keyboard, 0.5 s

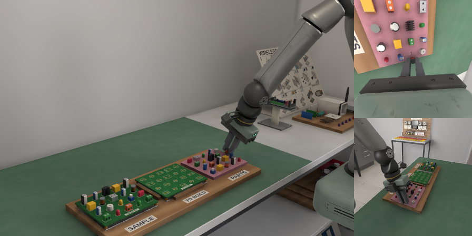R 184 502 1179, -26 92 28, -64 -39 66, 12. Camera 1397, 1 32 95, 100 -3 0

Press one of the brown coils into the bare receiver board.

> d4 r2 s3 i7 j7 x12
